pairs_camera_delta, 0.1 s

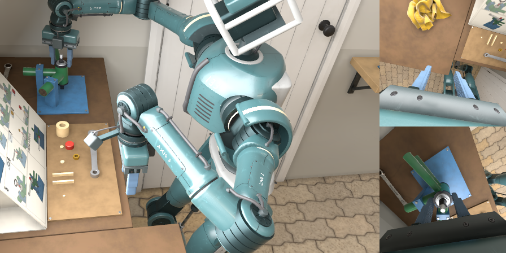R -435 -220 1561, -16 75 65, 98 16 6, 44. L -132 112 998, -16 75 64, -23 -66 71, 56. Base. Camera 1040, 16 -75 -64

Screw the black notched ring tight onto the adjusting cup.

R: position x=+0 y=+1 z=-2 rotation rx=-4.9 ry=+22.5 rz=+18.6 grip=-10 | L: position x=+0 y=+0 z=+0 | base forward=+0 left=+0 turn_left=+0.0
